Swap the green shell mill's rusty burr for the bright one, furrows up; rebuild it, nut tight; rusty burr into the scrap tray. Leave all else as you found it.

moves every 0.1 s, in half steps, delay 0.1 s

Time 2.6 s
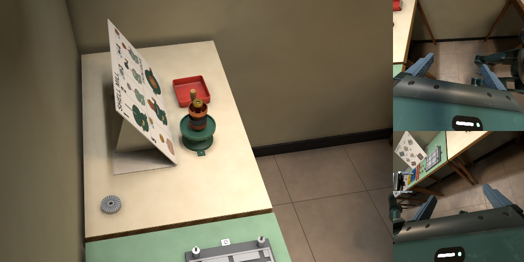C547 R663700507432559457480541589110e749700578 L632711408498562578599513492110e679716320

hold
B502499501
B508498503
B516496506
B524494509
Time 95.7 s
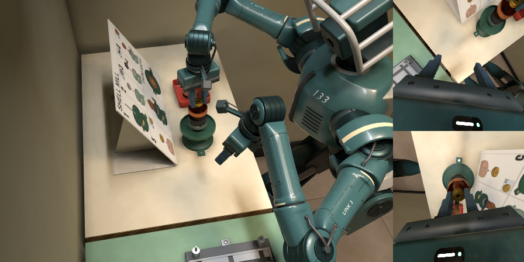C547 R501728490500600500403500474027e517681563 L520717436469591525562499578078e556706361

R500502500500610500500
R500502500500610500500
R500502500499610498500
R500502500499610498500e510478500
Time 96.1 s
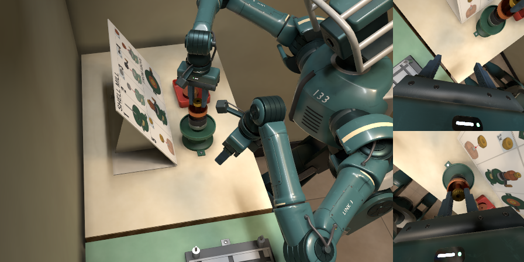C547 R501728490500600500414500550027e518677563 L520717436469591525562499578078e556706361

R500502500500610500500
R500502500500610500500
R500502500497610500500
R500502500497610500500
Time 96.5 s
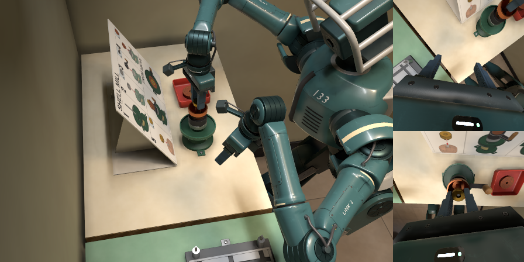C547 R501728490500600500476500597027e520673563 L520717436469591525562499578078e556706361

R500502500499608498500e512476499
R500502500499608498500
R500502500500608500500
R500502500500608500500
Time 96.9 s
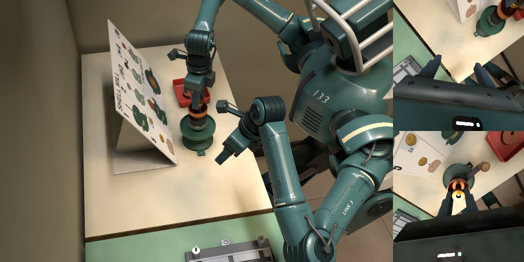C547 R501728490500600500553500585027e522668562 L520717436469591525562500578078e556706361

R500502500497608500500
R500502500497608500500e514474495
R500502500500604500500
R500502500500564500500
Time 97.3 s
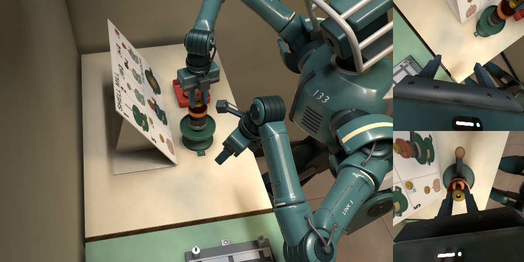C547 R501728490500600500597500524027e525663561 L520717436469591525562500578078e556706361

R500502500500526500500
hold
hold
R500502500500490500510
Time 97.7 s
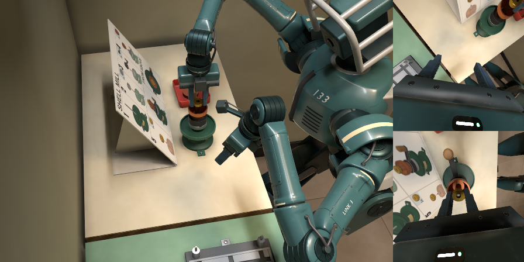C547 R501728490500600500599500512027e525662560 L520717436469591525562499578078e556706361

R500500500500478500500
R500500500500444500500
R500498500500412500500
R500500500500396500500
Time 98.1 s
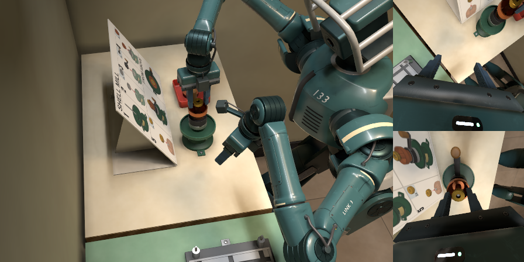C547 R501728490500600500588500548037e524665561 L520717436469591525562499578078e556706361

R499500498501394502500
R500500500501396502500e491520505
R500500500500394500500
R500500500500394500500
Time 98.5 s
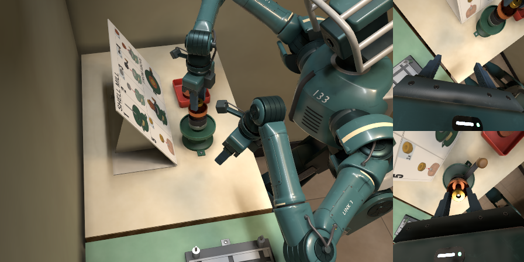C547 R501728490500600500529500596037e521670562 L520717436469591525562499578078e556706361

R498500501500394500500e492518503
R500500500500394500500
R500500500501392502500
R500502500501394502500
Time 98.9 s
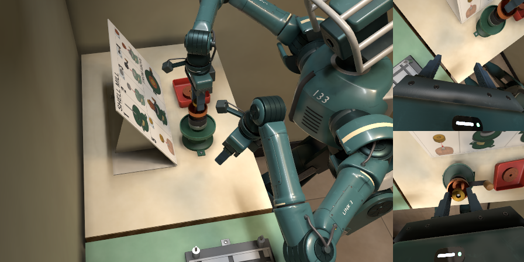C547 R501728490500600500454500589037e519674563 L520717436469591525562499578078e556706361

R500500500500394500500
R500500500500394500500e494514502
R500500500500394500500
R500500500500394500500
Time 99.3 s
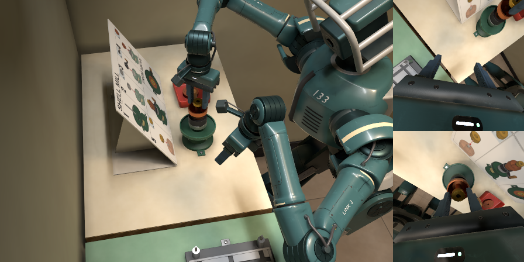C547 R501728490500600500405500530037e518678563 L520717436469591525562500578078e556706361

R500500500500396500500
R500500500501394502500
R500500500501394502500e496512498
R500500500501392502500
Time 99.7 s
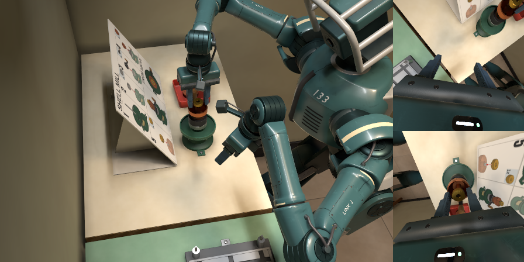C547 R501728490500600500411500455037e516682563 L520717436469591525562500579078e556706361

R500500500500394500500
R500500500500392500500
R500500500500394500500e496512498
R500500500501394502500
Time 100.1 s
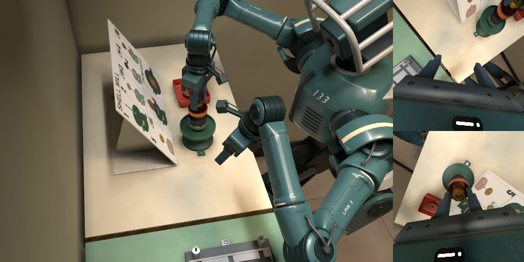C547 R501728490500600499468499405037e515685563 L520717436469591525562499578078e556706361

R500500500501394502500
R500502500503392500500
R500500500500400500477
R500500500500430500500e500504503
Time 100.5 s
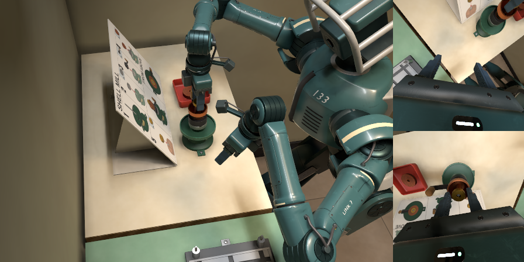C547 R501728490500600500542500409037e514689562 L520717436469591525562499578078e556706361

hold
R500502500502532499500
R500502500500582500500
R500502500500606500500
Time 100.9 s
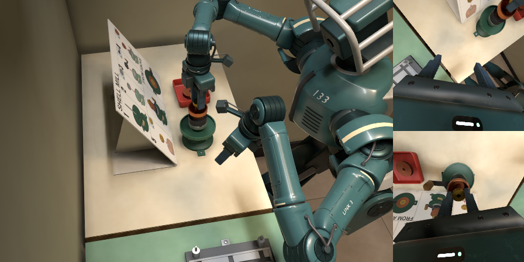C547 R501728490500600500528500404028e515687563 L520717436469591525562500578078e556706361

R500502500500610500500
R500502500500610500500e505484504
R500502500499608498500
R500502500499610498500
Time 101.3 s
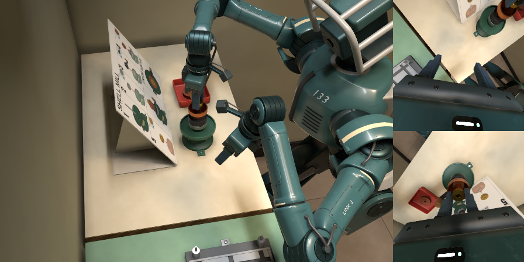C547 R501728490500600500451500413028e516684563 L520717436469591525562500578078e556706361

R500502500499610498500e507482502
R500502500499608498500
R500502500499610498500
R500502500500610500500
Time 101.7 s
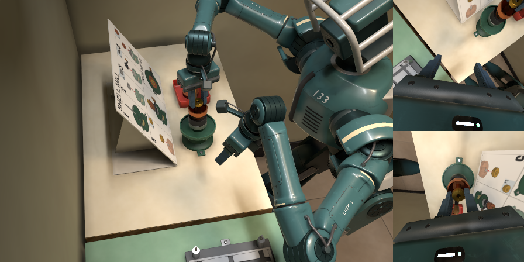C547 R501728490500600500403500474028e517681563 L520717436469591525562499579078e556706361

R500502500500608500500e507480499
R500502500499608498500
R500502500499610498500
R500502500499610498500
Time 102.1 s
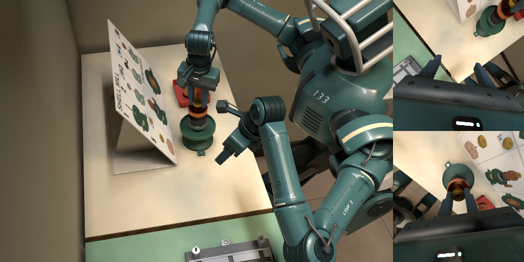C547 R501728490500600500414500550028e518677563 L520717436469591525562499579078e556706361

R500502500499610498500e510476500
R500502500499610498500
R500502500499610498500
R500502500497608500500
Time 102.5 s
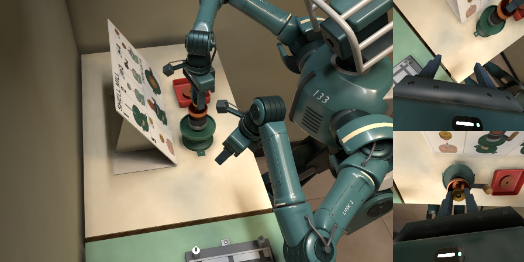C547 R501728490500600500476500597028e520673563 L520717436469591525562500578078e556706361

R500502500498610501500
R500502500500608500500
R500502500499608498500e512476496
R500502500499610498500
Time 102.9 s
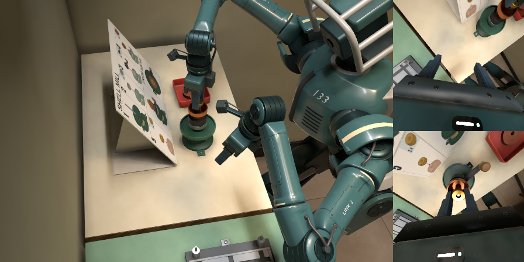C547 R501728490500600500552500585028e522668562 L520717436469591525562499578078e556706361

R500502500500610500500
R500502500500608500500
R500502500498600501500
R500502500500566500500
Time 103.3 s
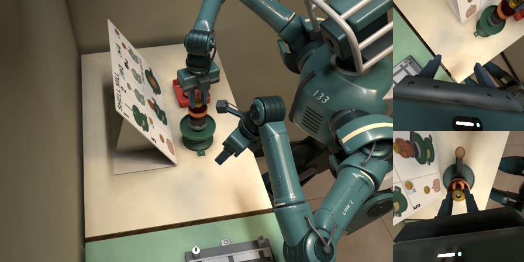C547 R501728490500600500597500524028e525664561 L520717436469591525562499579078e556706361

hold
R500500500500504500500
hold
R500500500500498500510
R500500500500492500500
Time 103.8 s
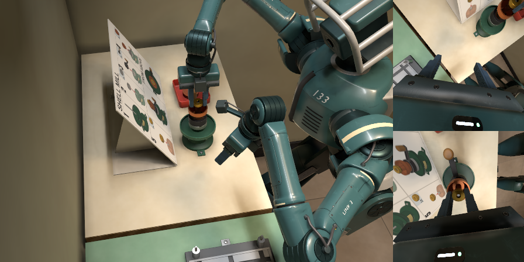C547 R501728490500600500599500513028e525663561 L520717436469591525562499578078e556706361

R500500500500478500500
R500500500500446500500
R500500500500414500500e491516505
R500500500500398500500
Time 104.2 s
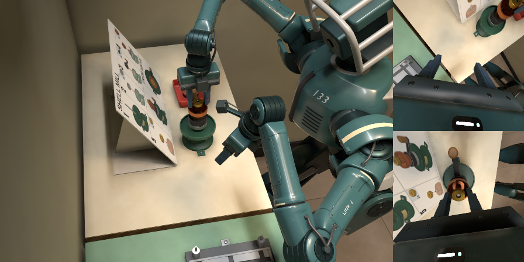C547 R501728490500600500592500540038e524665561 L520717436469591525562500578078e556706361

R500500500501396502500
R500500500500394500500
R500500500500394500500
R500500500500394500500e492518503
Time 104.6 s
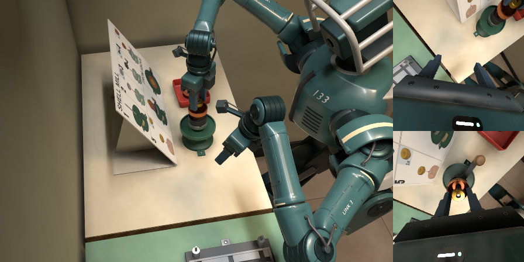C547 R501728490500600500538500593038e521671563 L520717436469591525562500578078e556706361

R500502500501394502500
R500500500501396502500
R500500500500394500500
R500500500500394500500
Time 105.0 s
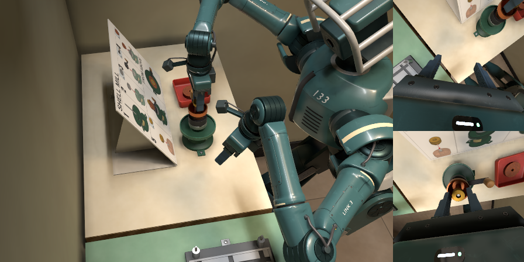C547 R501728490500600500462500593038e519675563 L520717436469591525562499579078e556706361

R500500500500394500500e494514502
R500500500501394502500
R500500500501394502500
R500502500500394500500
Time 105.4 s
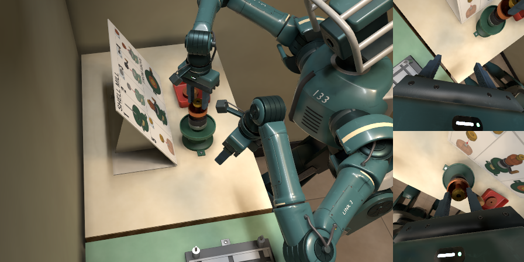C547 R501728490500600500408500540038e518678563 L520717436469591525562500578078e556706361

R498500501500394500500
R500500500500394500500e496512501
R500500500501394502500
R500500500501396502500
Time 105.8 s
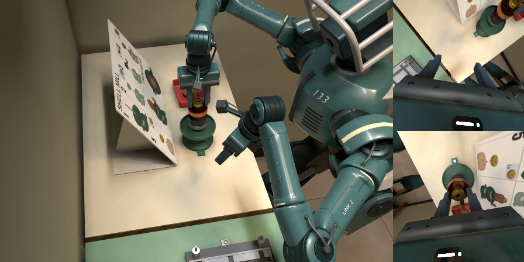C547 R501728490500600500407500464038e516682563 L520717436469591525562499578078e556706361

R500500500500394500500
R500500500500392500500
R500502500501392502500e496512498
R500502500501392502500
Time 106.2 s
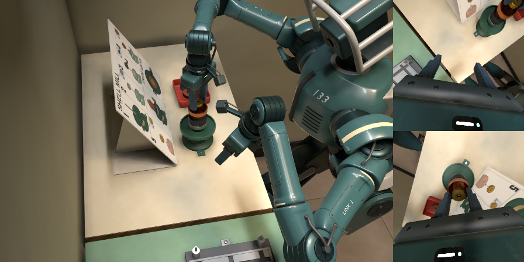C547 R501728490500600499458499409038e515686563 L520717436469591525562499578078e556706361

R500500500503394500500
R500500500503394500500
R499500498500400500476
R500500500500432500500
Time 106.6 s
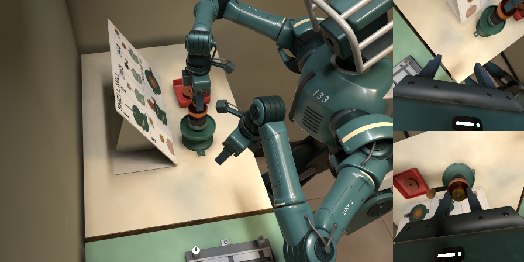C547 R501728490500600500534500406038e514689562 L520717436469591525562499579078e556706361

R500500500500466500500e501498502
hold
hold
R501500502500500500500
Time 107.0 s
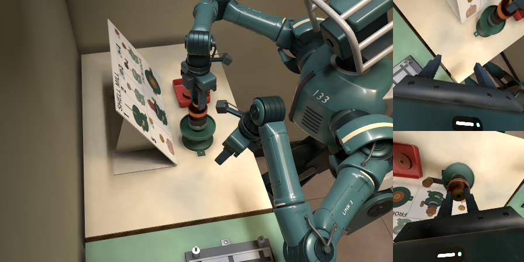C547 R501728490500600500555500417028e514689563 L520717436469591525562499578078e556706361

hold
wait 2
R501500502500544500500
R501500502502590499500
R501500502502610499500
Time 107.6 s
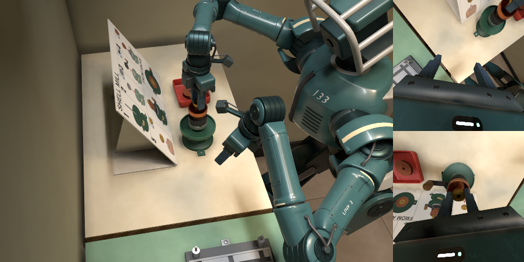C547 R501728490500600500528500404028e515688563 L520717436469591525562499578078e556706361

R501500502500610500500
R501500502500610500500e507478502
R501500502499612498500
R500500500499612498500
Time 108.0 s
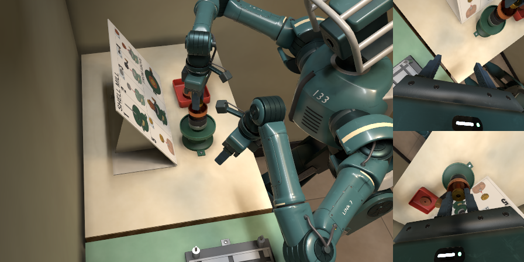C547 R501728490500600500450500413028e516684563 L520717436469591525562499578078e556706361

R500500500500610500500
R500500500500612500500
R500500500499610498500e507480502
R500500500498610501500
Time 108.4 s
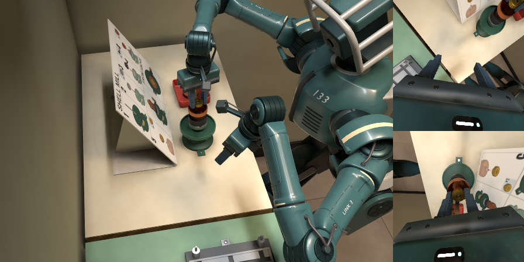C547 R501728490500600500403500476028e517681563 L520717436469591525562499578078e556706361

R500500500500612500500
R500500500500612500500
R500500500498612501500
R500500500498610501500e510478500
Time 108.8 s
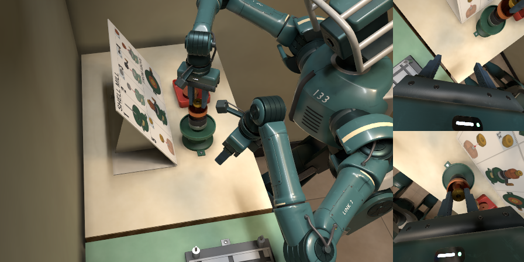C547 R501728490500600501416500554028e518678563 L520717436469591525562499578078e556706361

R500500500500606500500
R500500500499596498500
R500500500500584500500
R500500500500578500500
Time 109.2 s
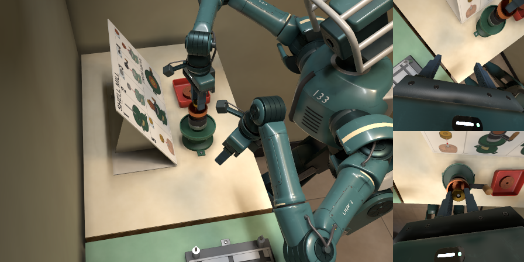C547 R501728490500600501471499596028e519674563 L520717436469591525562499579078e556706361

R500500500497576500500e510480500
R500500500498576501500
R500500500500578500500
R500500500499576498500
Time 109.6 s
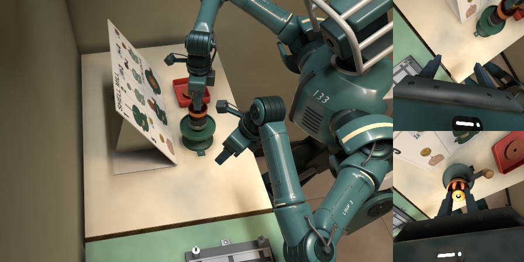C547 R501728490500600501526499597028e521670562 L520717436469591525562499578078e556706361

R500500500497574500500
R500500500500486500500
hold
hold
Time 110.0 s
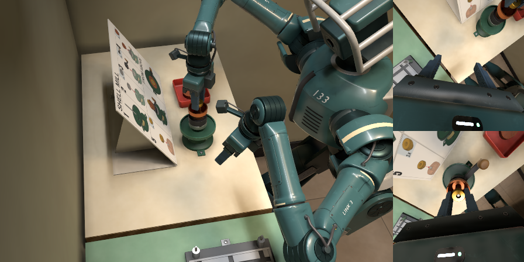C547 R501728490500600500533500594028e521670562 L520717436469591525562499578078e556706361

hold
hold
R500500500501520502500
R500500500501544502500
R500500500500558500500
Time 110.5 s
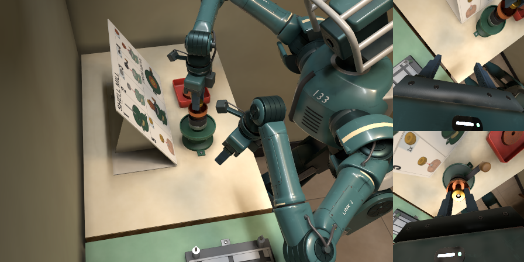C547 R501728490500600501541500591028e521670562 L520717436469591525562499578078e556706361

R500500500499560498500e509482495
R500500500500560500500
R500500500500556500500
R500500500500538500500
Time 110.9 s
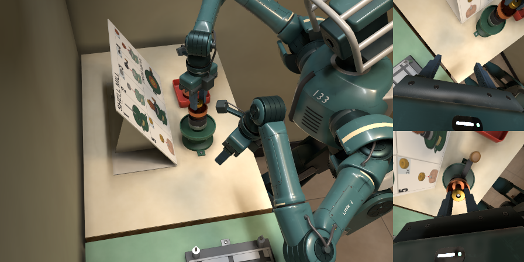C547 R501728490500600501574500567028e523666561 L520717436469591525562499579078e556706361

hold
hold
R500498500500502500521
hold
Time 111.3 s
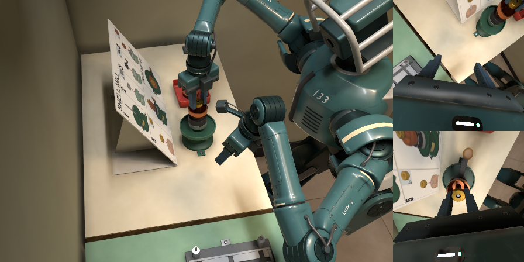C547 R501728490500600501581500558028e523666561 L520717436469591525562499578078e556706361

hold
R500494500
R500476500
R501454504498500501531
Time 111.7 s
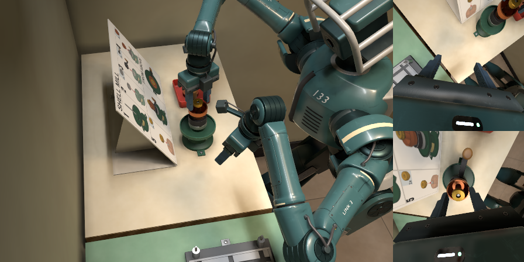C547 R501727490500600501582500557049e524665561 L520717436469591525562499578078e556706361

R505442526499500508500
R511440553499500516500
R516450576500500523500
R518464588498500527500
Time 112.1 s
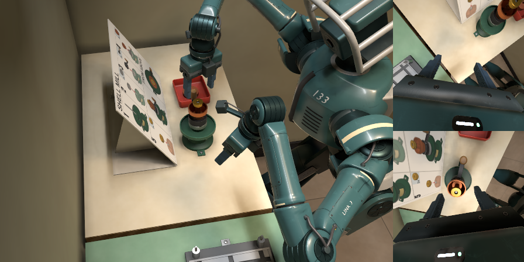C547 R503715497492600500582507558080e531662571 L520717436469591525562499578078e556706361

R518470595499500528500
R518472595498500527500
R518472592498500527500e572536586
R518474585500502526500
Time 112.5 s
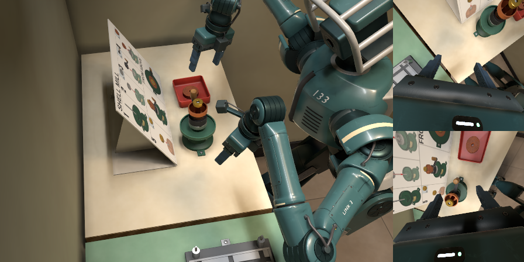C547 R506709517472596498578524557080e546668591 L520717436469591526562499578078e556706361

R513480566500502520500
R508486547500500513500
R504492525
R501498507501500502500
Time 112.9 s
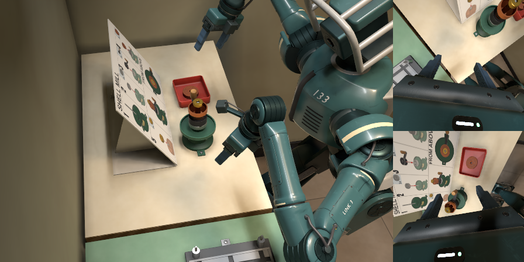C547 R509705530459591497575535557080e554675600 L520717436469591525562499578078e556706361

hold
hold
hold
hold
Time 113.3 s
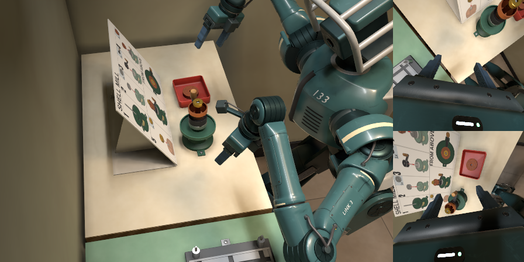C547 R509705530459591498575535557080e554675600 L520717436469591525562499579078e556706361

hold
hold
hold
hold
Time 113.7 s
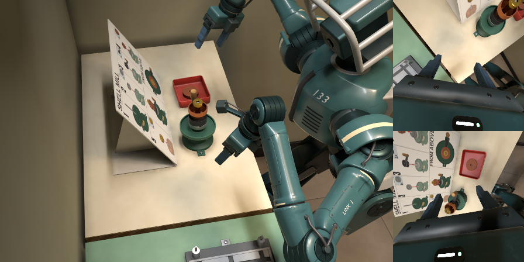C547 R509705530459591498575535557080e554675600 L520717436469591525562499578078e556706361

hold
hold
hold
hold
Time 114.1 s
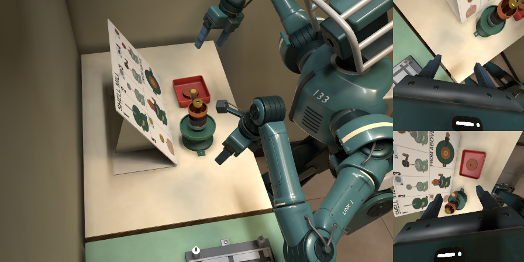C547 R509705530459591498575535557080e554675600 L520717436469591525562500578078e556706361

done
